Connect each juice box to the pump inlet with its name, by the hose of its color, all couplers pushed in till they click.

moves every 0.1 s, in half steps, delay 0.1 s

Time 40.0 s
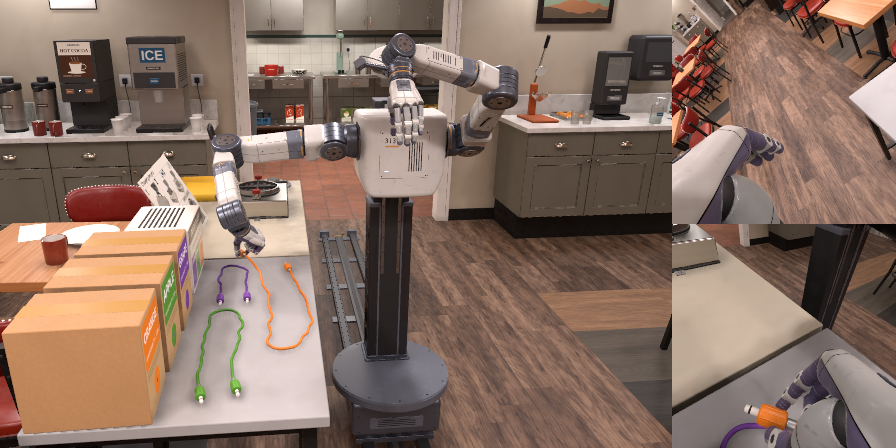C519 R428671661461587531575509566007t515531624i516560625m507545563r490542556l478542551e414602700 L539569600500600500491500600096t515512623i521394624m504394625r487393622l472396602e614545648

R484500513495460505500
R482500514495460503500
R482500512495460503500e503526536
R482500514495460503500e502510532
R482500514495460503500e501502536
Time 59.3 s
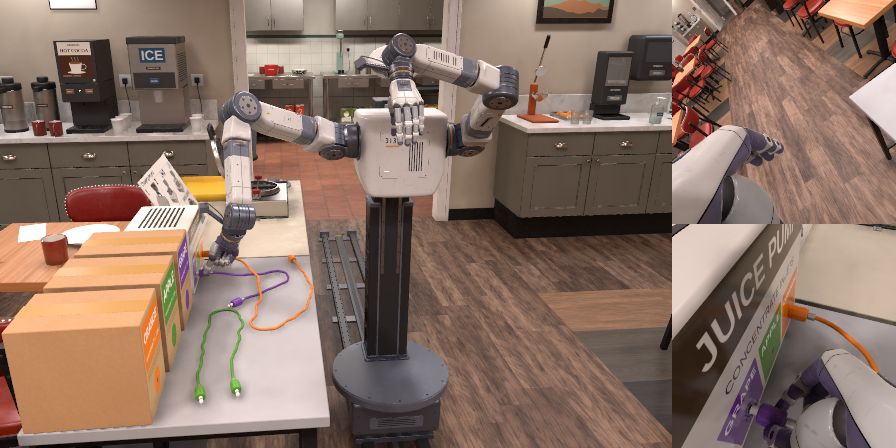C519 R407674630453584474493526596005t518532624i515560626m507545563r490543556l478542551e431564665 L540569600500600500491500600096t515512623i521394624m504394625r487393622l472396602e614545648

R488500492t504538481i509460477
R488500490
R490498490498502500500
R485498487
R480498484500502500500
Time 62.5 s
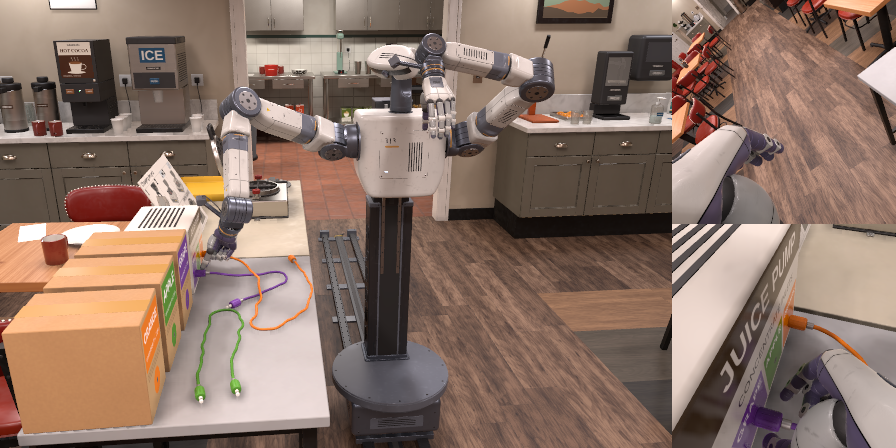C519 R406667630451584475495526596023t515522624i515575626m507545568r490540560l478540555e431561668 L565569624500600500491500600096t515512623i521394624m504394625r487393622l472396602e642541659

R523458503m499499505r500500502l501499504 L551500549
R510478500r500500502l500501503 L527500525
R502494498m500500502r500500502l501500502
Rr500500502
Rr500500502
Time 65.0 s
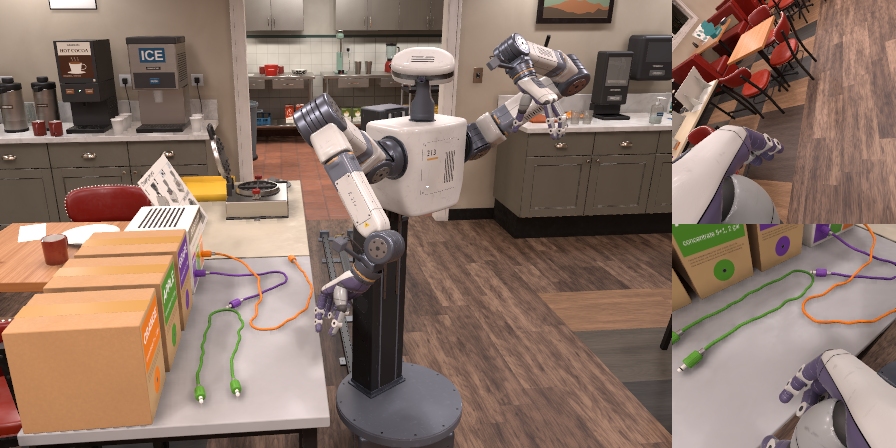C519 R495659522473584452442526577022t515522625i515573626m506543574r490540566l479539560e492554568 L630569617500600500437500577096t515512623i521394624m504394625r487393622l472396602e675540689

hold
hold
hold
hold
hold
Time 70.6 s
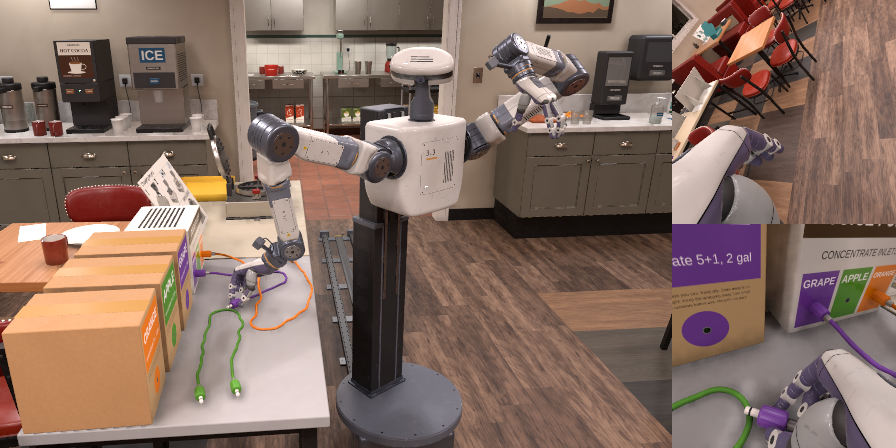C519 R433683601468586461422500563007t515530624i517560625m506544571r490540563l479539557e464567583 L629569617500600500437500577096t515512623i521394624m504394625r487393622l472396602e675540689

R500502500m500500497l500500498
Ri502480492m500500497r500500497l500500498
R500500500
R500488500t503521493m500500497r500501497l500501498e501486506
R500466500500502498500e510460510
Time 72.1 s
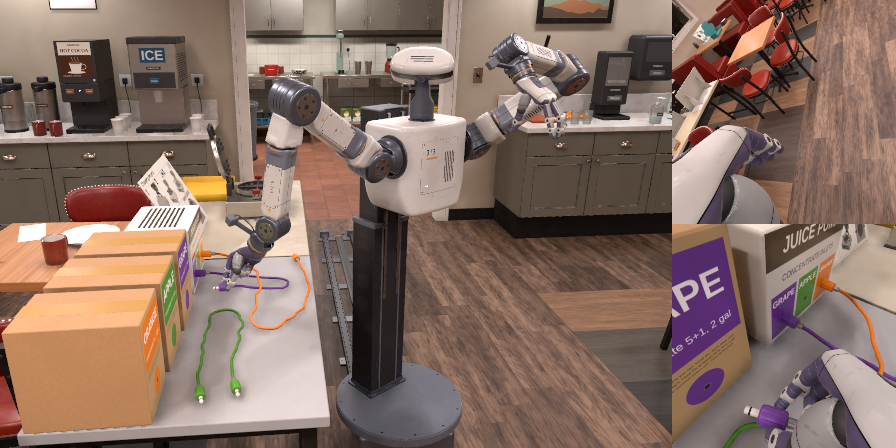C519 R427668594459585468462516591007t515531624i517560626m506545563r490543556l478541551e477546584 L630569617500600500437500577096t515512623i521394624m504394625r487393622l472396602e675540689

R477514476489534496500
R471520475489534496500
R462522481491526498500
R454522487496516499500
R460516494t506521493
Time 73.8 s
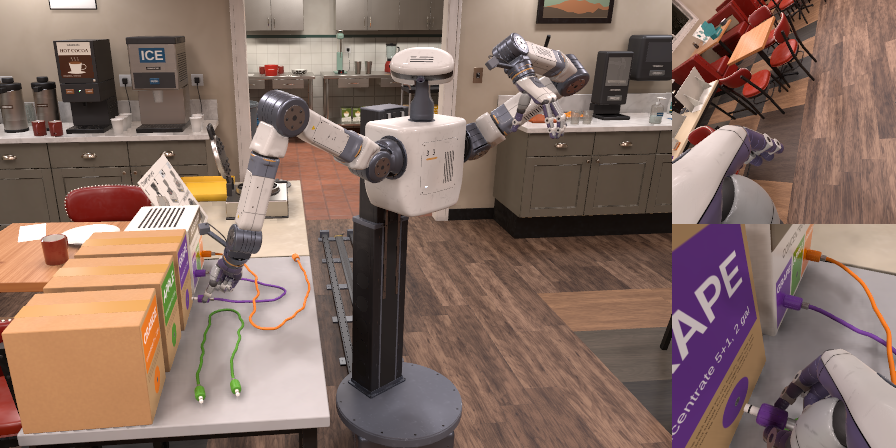C519 R416674588452584473490525596007t517531624i517560626m506545563r490543556l478541551e470553585 L629569617500600500437500577096t515512623i521394624m504394625r487393622l472396602e675540689

hold
hold
hold
hold
R492502502498502500500
R484504501498502498500
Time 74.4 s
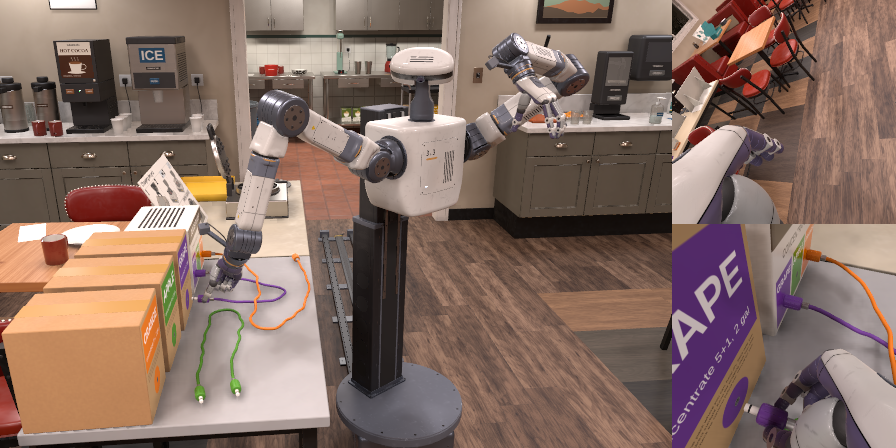C519 R416674588452584473490525596007t517531624i517560626m506545563r490543556l478541551e470553585 L629569617500600500437500577096t515512623i521394624m504394625r487393622l472396602e675540689

R480504502
R482500502
R490498500500502500500
hold
R500500498
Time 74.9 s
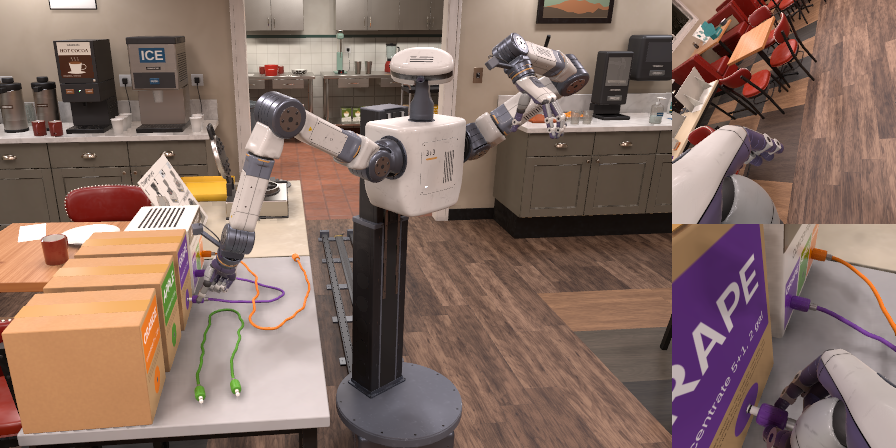C519 R412674588453584473492526596007t517531624i517560626m506545563r490543556l478541551e468554587 L629569617500600500437500577096t515512623i521394624m504394625r487393622l472396602e675540689

hold
hold
hold
R498496500t503531487i504470486m500500501
Rt505539480i507462478
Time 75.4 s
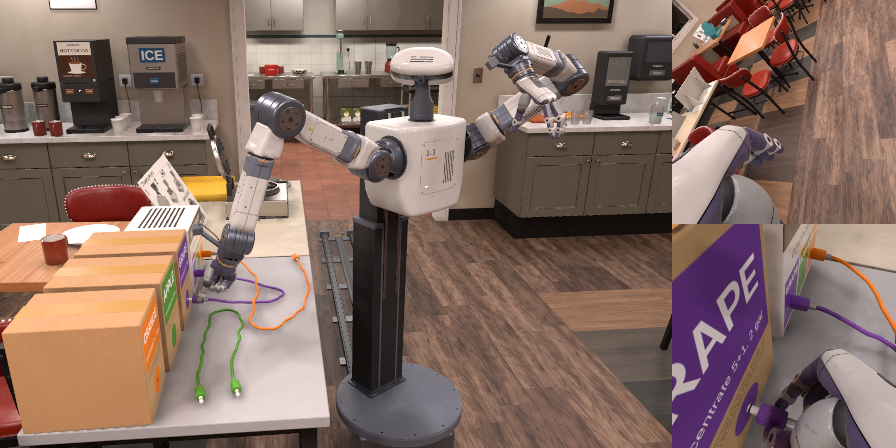C519 R412674588453584473492526596007t517531624i517560626m506545563r490543556l478541551e468554587 L629569617500600500437500577096t515512623i521394624m504394625r487393622l472396602e675540689

R498496500t505540480
Ri508461477
R496498499m500500499
R494498499
R489498498
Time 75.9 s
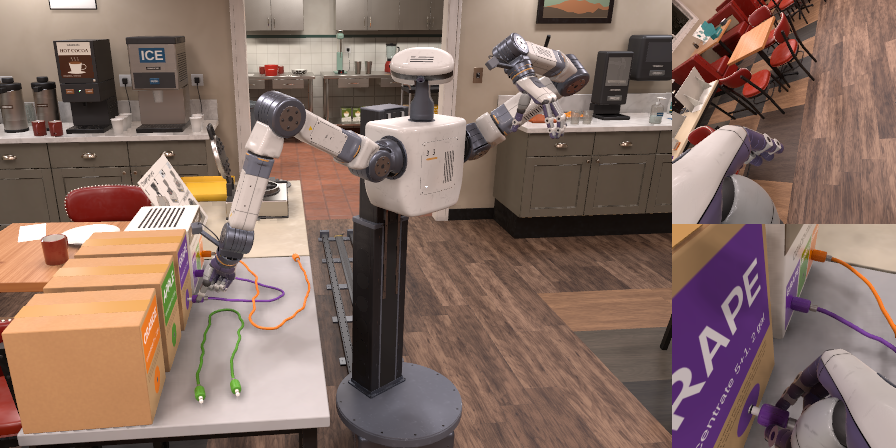C519 R411674588453584473492526596006t516532624i515561626m506545563r490543556l478541551e468553587 L630569617500600500437500577096t515512623i521394624m504394625r487393622l472396602e675540689

R487498495
R486498493
R488498490
R490500490
R487496488
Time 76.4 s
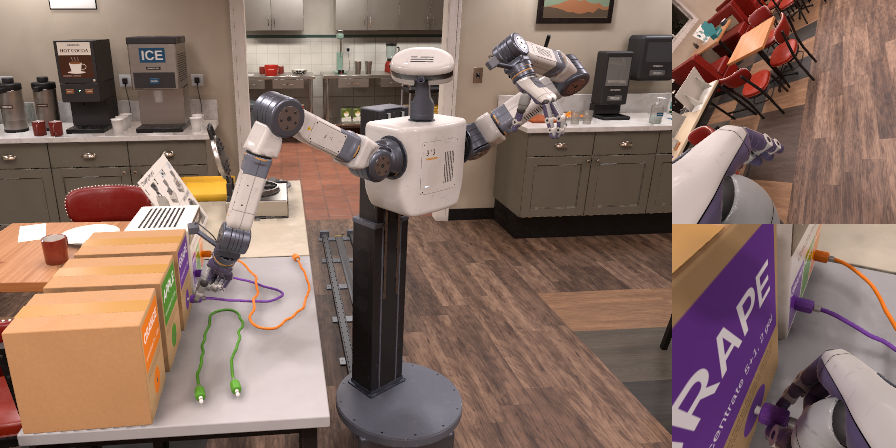C519 R410674588453584474492526596005t516533624i515562626m506545562r490543556l478541551e467554588 L630569617500600500437500577096t515512623i521394624m504394625r487393622l472396602e675540689

R481496486498502500500
R476496482t505535482
R472494481498502502500
R470494482500502502500t505532482i510454475
R472496483
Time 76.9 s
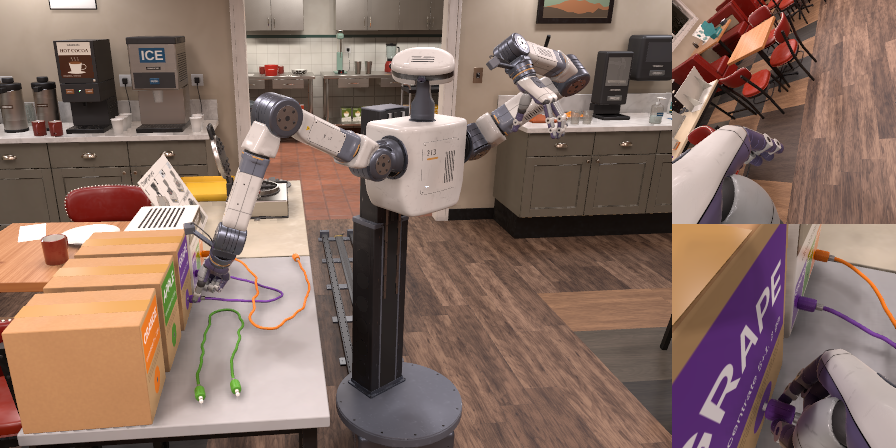C519 R408673586453585475495526596002t512540622i514569626m506545562r490543556l478541551e465555589 L630569617500600500437500577096t515512623i521394624m504394625r487393622l472396602e675540689

R473496485
R473498485
R471498487t509526486
hold
hold
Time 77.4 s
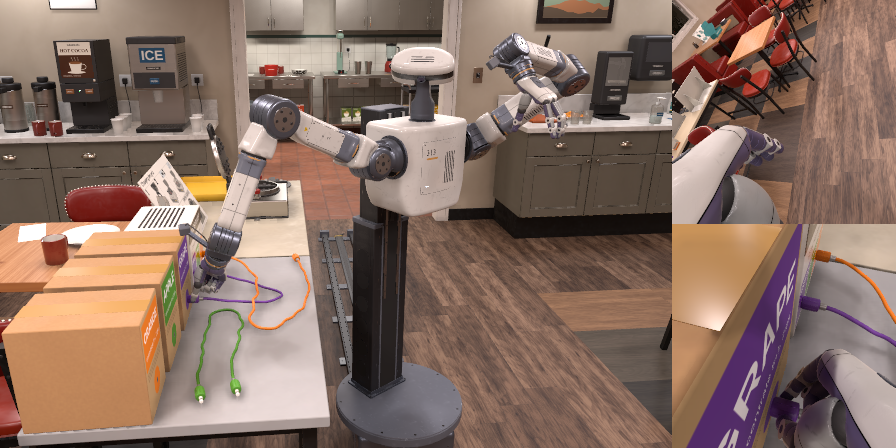C519 R406673585453585476496525597000t510545619i514573627m506545562r490543556l478541551e464556590 L630569617500600500437500577096t515512623i521394624m504394625r487393622l472396602e675540689

hold
hold
R495498495
R506500501e516492487
R508500500
hold
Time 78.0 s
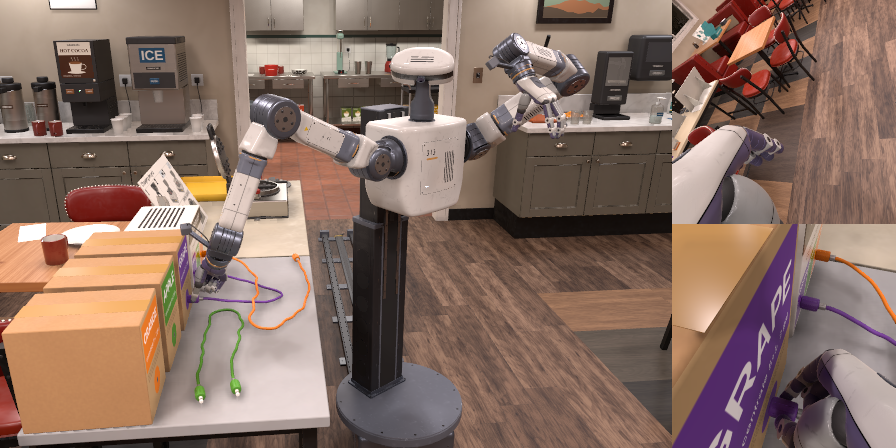C519 R407673585453585475496526597000t512544620i514572627m506545562r490543556l478541551e465555589 L629569617500600500437500577096t515512623i521394624m504394625r487393622l472396602e675540689

hold
hold
hold
R501502504t503514493i504472492
R500502508t500501500i500500501
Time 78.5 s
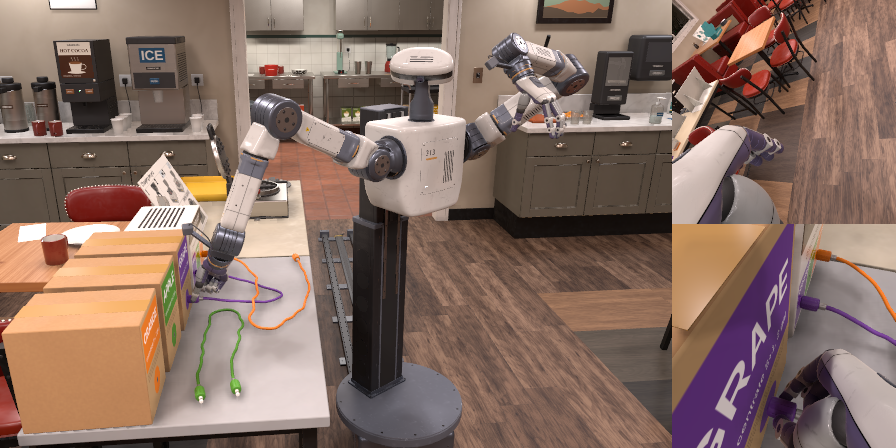C519 R407673585452584475495526596000t513543621i514571627m506545562r490543556l478541551e466555588 L629569617500600500437500577096t515512623i521394624m504394625r487393622l472396602e675540689

R498504513t500499500i500503500
R500500512t500498500i500506500
R511484512t502488501i501509499m500499503r500499502l500500502
R522464506500496500500t503484501i501502499m500499507r501497503l500499504
R534454485502484500500t503483502i500498499m500498507r500499505l500499503
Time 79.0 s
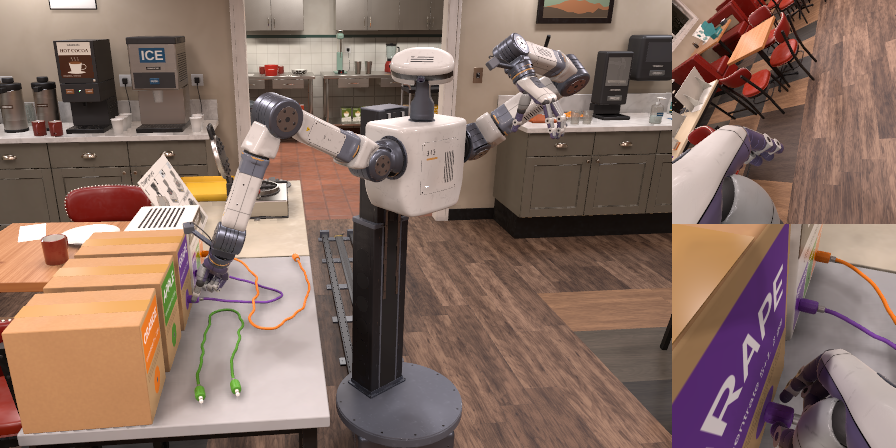C519 R408672587452584475495526596010t512535622i514576627m506544563r490543556l478541552e466554589 L629569616500600500437500577096t515512623i521394624m504394625r487393622l472396602e675540689

R542458465504472501500t502491501i500495499m500499507r500499503l501498505
R539470451506466501500t501498501m500500505r500501505l500500503
R533480442506462501500m500501504r500499505e535480483
R526490438507462503500t500501501i500499500r500499505l500500502e530490478
R522494436505460503500l501499502e525496481
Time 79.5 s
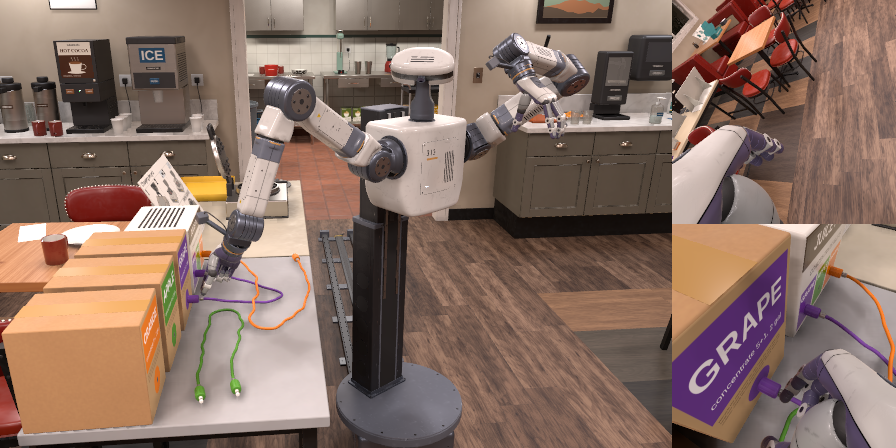C519 R417663578459585467472523593022t515521624i515573625m506543573r490541563l478540557e475544588 L630569617500600500437500577096t515512623i521394624m504394625r487393622l472396602e675540689

R518496435505462503500e515500485
R513496432505460503500e513502485
R510498431505460503500
R510502431505460503500
R509500431503462504500
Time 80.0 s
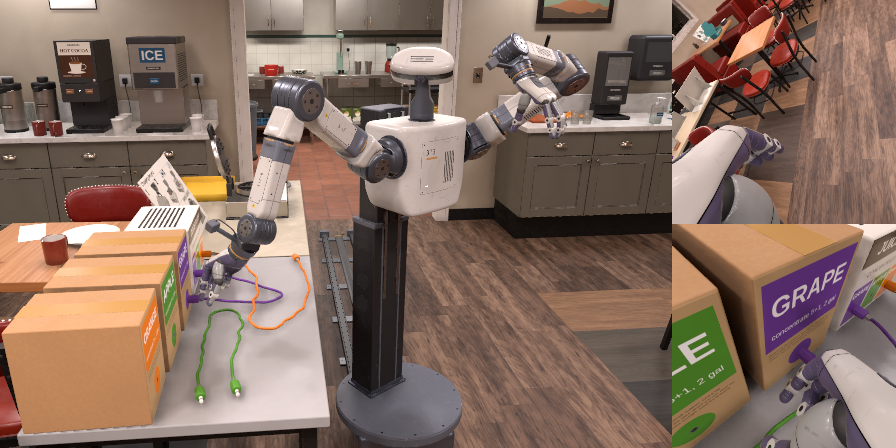C519 R422662561470586458440517578022t515522625i515573625m506543574r490540566l479539559e479544584 L630569617500600500437500577096t515512623i521394624m504394625r487393622l472396602e675540689

R509500431503462505500
R510500431503462505500
R510500431503460505500
R509498431501460506500e505510487
R510498431501460506500e520512476
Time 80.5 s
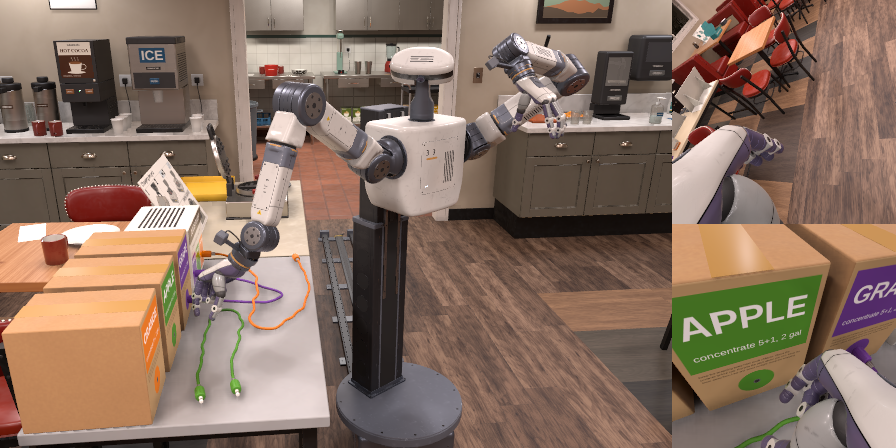C519 R425662541483586452415511551022t515522625i515573625m506543574r490540566l479539559e480547580 L629569617500600500437500577096t515512623i521394624m504394625r487393622l472396602e675540689

R510498431501462506500e529514470
R510500431501462506500e527516470
R510502431501462506500e516518476
R510506431501462506500e503520483
R509512435501462506500e490526490
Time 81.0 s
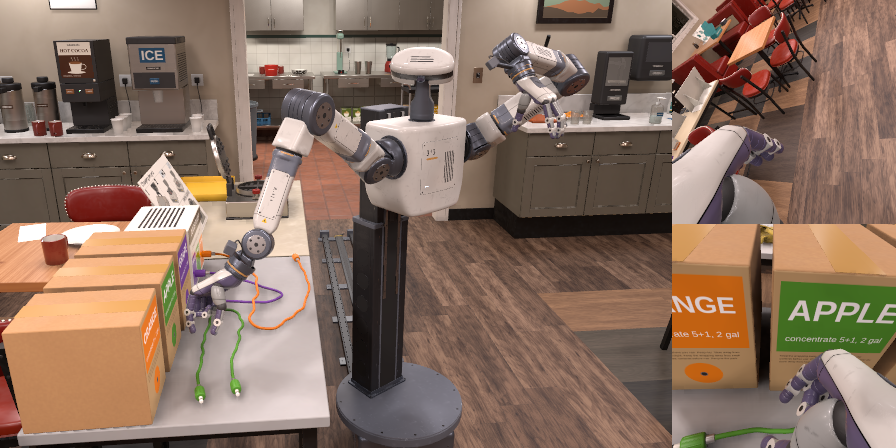C519 R428662524494586450403506522022t515522625i515573625m506543574r490540566l479539559e485551574 L630569617500600500437500577096t515512623i521394624m504394625r487393622l472396602e675540689

R512518436499460506500e480530494
R514526436499460504500e473538495
R512532440499462504500e469542496
R509544455499474504500e471548496
R505550476498484502500e478548492
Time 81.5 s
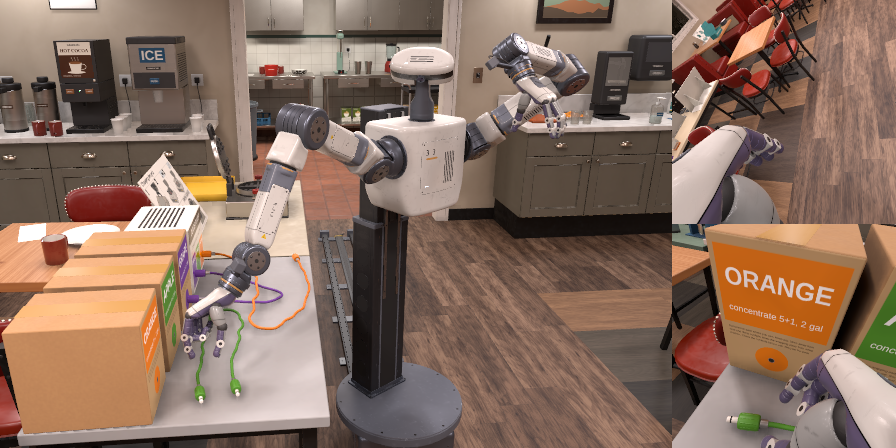C519 R432668508508587451401502488022t515522625i515573625m506543574r490540566l479539559e481559571 L630569617500600500437500577096t515512623i521394624m504394625r487393622l472396602e675540689

R502536491
R500512498
hold
hold
hold
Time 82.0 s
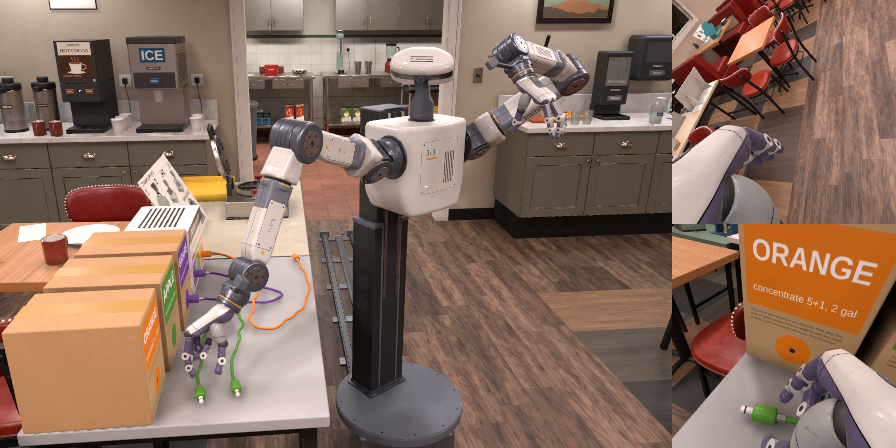C519 R432674505510587451402501481022t515522625i515573625m506543574r490540566l479539559e478566570 L629569617500600500437500577096t515512623i521394624m504394625r487393622l472396602e675540689

R492508489500492500500
R486516480500486502500
R482526479500486502500
R486532482498488500500
R492536489498492500500
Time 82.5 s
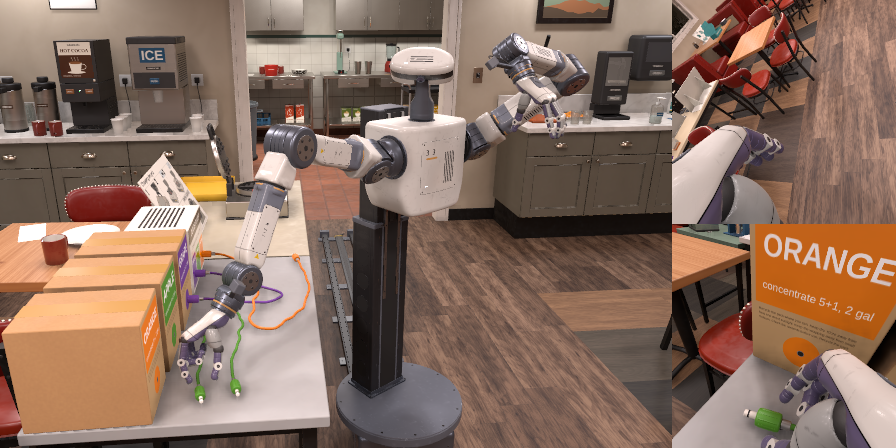C519 R430677502513587452404500474022t515522625i515573625m506543574r490540566l479539559e474571572 L629569617500600500437500577096t515512623i521394624m504394625r487393622l472396602e675540689

R497532496
R500520500
hold
hold
hold
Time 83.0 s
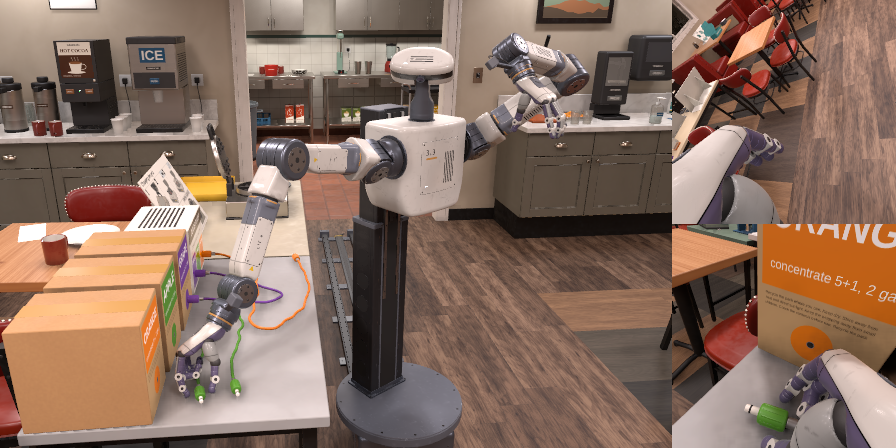C519 R429684500514586452405499470022t515522625i515573625m506543574r490540566l479539559e470577573 L629569617500600500437500577096t515512623i521394624m504394625r487393622l472396602e675540689

Rt500506500i500495500
hold
Ri500495500
Rt500505500i500495500
Rt500505500i500495500
Rt500505500i500495500
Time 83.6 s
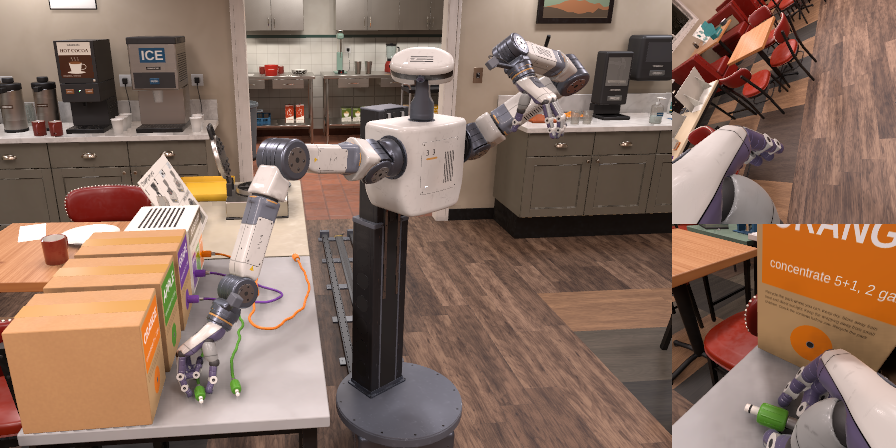C519 R429684500514586452405499470013t515528625i515567626m506543574r490540566l479539559e470577573 L629569617500600500437500577096t515512623i521394624m504394625r487393622l472396602e675540689

Rt500505500i501494500
Rt500502499i500498499
Rt500509497i501491497m500500499r500500499l500500499
Rt501516494i502484494m500500497r500500497l501500497
Rt502521493i503480493
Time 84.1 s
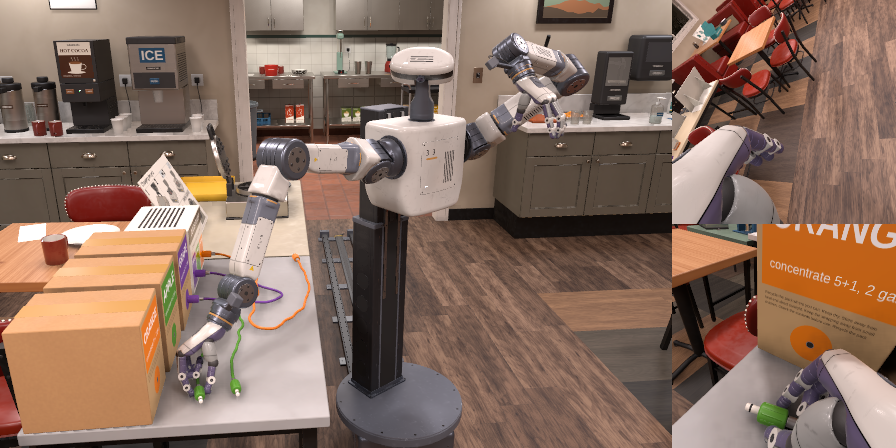C519 R429684500514586452405499470007t515531625i515563625m506544574r490540566l479539559e470577573 L629569617500600500437500577096t515512623i521394624m504394625r487393622l472396602e675540689

Rt502519493m500500497r500500497
Rm500500497r500500497l501500498
Rm500500497l500500498
Rm500500497r500500497l500500498
Rm500500497r500500497l500500498
hold
Rm500500497r500501497l500501498
R500488500
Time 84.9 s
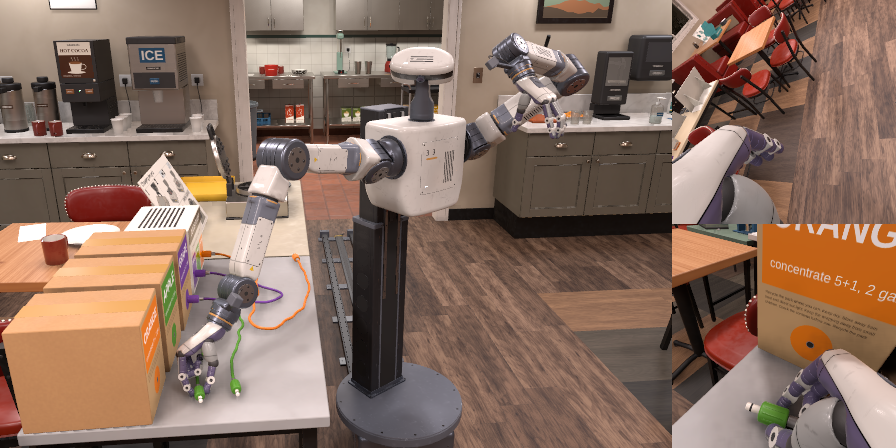C519 R429684500514586452405499470006t515533624i515563625m507544566r490540559l479539553e470577573 L629569617500600500437500577096t515512623i521394624m504394625r487393622l472396602e675540689

R500466502502502498500
R500446512501510496500m500501498r500501499l500501499
R500436531501522494500
R499436547502532491500
R498442551502538489500r499501499l500501499
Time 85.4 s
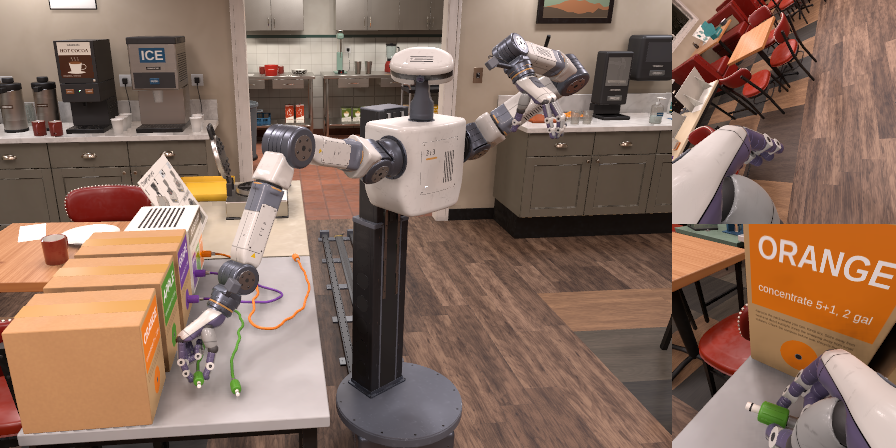C519 R429674503513586451403502478006t515533624i515563625m507545563r490541557l478541551e475568572 L629569617500600500437500577096t515512623i521394624m504394625r487393622l472396602e675540689

R497452556502538489500
R496464560502538489500
R495476564500538490500
R497488568500538488500
R497496566500538488500
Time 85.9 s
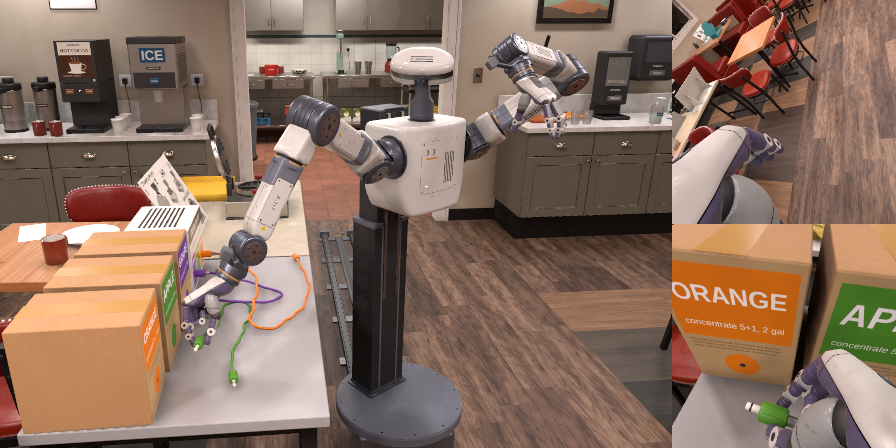C519 R428663520504586448402513514006t515533624i515563625m507545563r490542556l478542551e491553570 L629569617500600500437500577096t515512623i521394624m504394625r487393622l472396602e675540689

R497502556498538488500
R498506541498538490500
R500510531498538490500
R502510520496538491500
R502512518494538489500
